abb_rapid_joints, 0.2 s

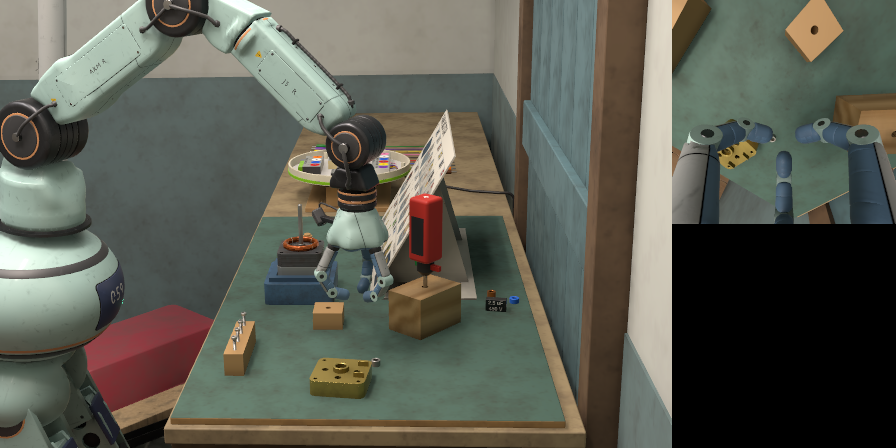R joints 20 43 84 3 49 -38, 538 -196 102, 0 0 -100, 96 28 0, 28, tips 0 -22 133, 19 11 133, -19 11 133. Torso joints 306. Base. Camera 614 -1718 693, -7 95 -29, 100 6 -2
MoveAbsJ [19.8,43.0,83.6,2.7,48.5,-37.5], vmax, fine, tool0;
g_MoveTo 28.1;
Set_thumb [0.0,-22.3,132.7];
Set_index [19.0,11.2,132.8];
Set_middle [-18.8,11.0,132.6];
Set_torso [306.3];
Set_base [0.0,0.0,0.0];

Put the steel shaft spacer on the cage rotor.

MoveAbsJ [22.4,49.3,76.1,2.8,49.1,-34.4], vmax, fine, tool0;
g_MoveTo 28.5;
Set_thumb [0.0,-22.4,132.8];
Set_index [19.8,11.4,132.5];
Set_middle [-19.3,10.9,132.7];
Set_base [0.0,0.1,0.0];
